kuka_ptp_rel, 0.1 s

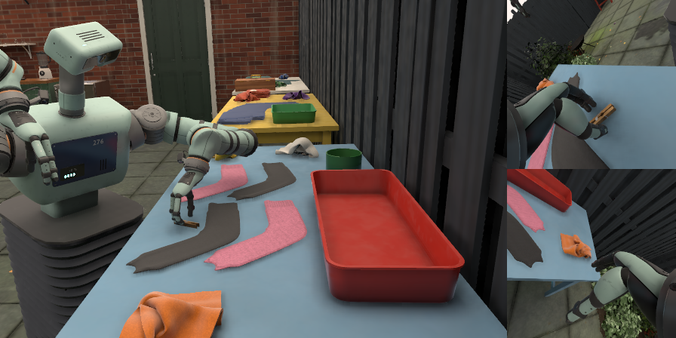R joints 146 97 -93 132 -117 97 -142, 461 -233 224, 0 0 -100, 100 -3 0, 81, tips 13 -10 103, 18 89 104, 3 90 105. L joints 69 61 -41 127 104 -80 24, 453 85 23, 0 0 -100, -28 96 0, 36, tips 12 -14 105, 17 -63 106, 3 -64 105. Torso joints 107. Base. Camera 1221 -502 425, -64 71 -29, 75 66 -4

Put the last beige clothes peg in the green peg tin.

L: PTP_REL {A1 -0.29, A2 -0.20, A3 -0.16, A4 0.02, A5 -0.51, A6 0.15, A7 -0.04}
